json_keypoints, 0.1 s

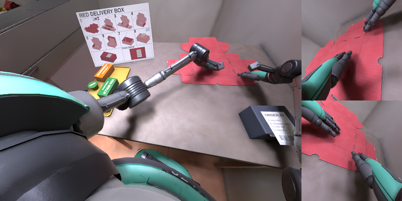R 635 -200 822, -9 0 -100, 99 12 -9, 28, tips 56 104 74, 27 143 97, 8 150 105, -17 145 98, -40 122 87. L 673 7 803, 1 -1 -100, -90 43 -2, 33, tips 56 -104 74, 27 -145 95, 4 -158 96, -17 -146 94, -40 -123 85. Base. Head 29 49. Camera 128 39 1255, 46 32 -83, 47 -88 -7
{"right": {"points": [645.9, -200.2, 941.9, 611.3, -203.4, 824.6, 658.8, -197.4, 820.3], "thumb": [55.8, 103.6, 74.3], "index": [26.8, 143.1, 96.8], "middle": [7.7, 150.1, 104.9], "ring": [-17.5, 144.8, 97.5], "little": [-39.6, 122.0, 86.6]}, "left": {"points": [671.0, 8.5, 922.7, 648.9, 18.4, 802.2, 696.3, -4.4, 803.1], "thumb": [55.9, -104.0, 74.2], "index": [27.2, -145.4, 94.7], "middle": [3.9, -157.9, 96.1], "ring": [-17.1, -146.0, 93.6], "little": [-39.7, -122.8, 85.2]}, "base": [0.0, 0.0, 0.000], "head": [0.500, 0.851]}

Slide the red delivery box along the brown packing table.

{"right": {"points": [679.7, -207.4, 929.1, 641.5, -209.1, 813.2, 685.0, -206.0, 807.2], "thumb": [56.0, 103.5, 74.2], "index": [26.9, 143.2, 96.8], "middle": [-4.3, 141.1, 112.9], "ring": [-17.4, 144.5, 97.8], "little": [-40.0, 123.7, 83.6]}, "left": {"points": [670.0, 4.8, 908.3, 648.8, 14.7, 789.1, 682.4, -2.2, 787.7], "thumb": [55.9, -104.2, 73.5], "index": [27.2, -142.4, 97.7], "middle": [6.9, -140.9, 114.1], "ring": [-18.2, -146.5, 94.4], "little": [-39.7, -122.9, 85.1]}, "base": [0.1, -0.1, 0.000], "head": [0.498, 0.850]}
